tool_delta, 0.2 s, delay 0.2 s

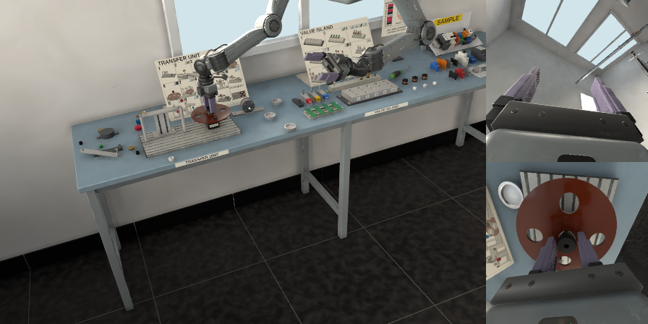R -232 935 1900, 0 100 0, 57 0 -82, 39. L 198 630 1541, -82 -28 -50, 37 40 -84, 94. Base. Camera 1871, -5 55 84, 100 9 0

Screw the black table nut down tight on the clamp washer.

R499500501499500402500 L500500500 B500500500
